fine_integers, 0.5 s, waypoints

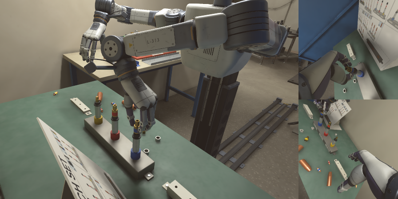R 465 -302 231, 0 0 -100, 86 50 0, 96, tips 15 -12 123, 21 106 124, 4 106 125, -13 107 122, -28 104 102. L 575 124 156, 0 0 -100, 11 -99 0, 20, tips 15 -30 124, 23 -66 125, 6 -65 125, -10 -40 66, -22 -39 59. Base. Camera 879 488 502, -60 -64 -48, -75 66 7
46500,-30212,23065,-15633,-27229,-2,9600,1501,-1209,12305,2109,10570,12422,397,10638,12530,-1253,10677,12160,-2814,10443,10218,57481,12404,15642,31322,1754,-41,2036,1501,-2996,12358,2337,-6554,12522,601,-6511,12500,-979,-4001,6559,-2151,-3930,5926,0,0,0

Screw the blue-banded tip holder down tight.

46483,-30184,23088,-15634,-27230,-1,9600,1492,-1200,12307,2112,10562,12425,393,10631,12533,-1256,10666,12164,-2815,10434,10224,57486,12395,15583,31328,1614,-32,1208,1465,-3278,12424,2342,-5872,12576,639,-5889,12554,-981,-4007,6586,-2055,-3931,5874,-8,-1,0
